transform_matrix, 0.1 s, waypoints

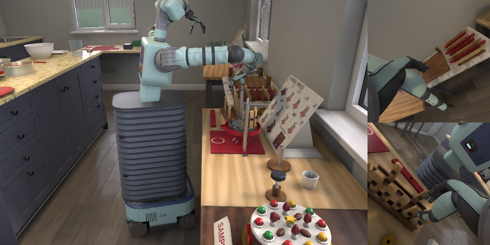R 483 -117 143, 0 -1 -100, -99 15 0, 31, tips 13 18 104, 18 61 105, 3 61 105. L 378 416 429, 0 0 -100, -100 0 0, 81, tips 13 10 103, 18 -89 104, 3 -90 105. Base. Camera -133 -1648 629, 18 91 -39, 98 -20 -2
right matrix: -0.149 -0.989 -0.005 0.483 -0.989 0.149 -0.011 -0.117 0.012 0.003 -1.000 0.143; gripper: 0.031; thumb: 0.013 0.018 0.104; index: 0.018 0.061 0.105; middle: 0.003 0.061 0.105
left matrix: 0.000 -1.000 -0.001 0.378 -1.000 0.000 0.000 0.416 0.000 0.001 -1.000 0.429; gripper: 0.081; thumb: 0.013 0.010 0.103; index: 0.018 -0.089 0.104; middle: 0.003 -0.090 0.105
base: 0.000 0.000 0.000

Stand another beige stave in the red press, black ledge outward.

right matrix: -0.150 -0.989 -0.003 0.481 -0.989 0.150 -0.007 -0.115 0.007 0.002 -1.000 0.129; thumb: 0.013 0.017 0.104
left matrix: 0.000 -1.000 0.000 0.378 -1.000 0.000 -0.001 0.415 0.001 0.000 -1.000 0.429
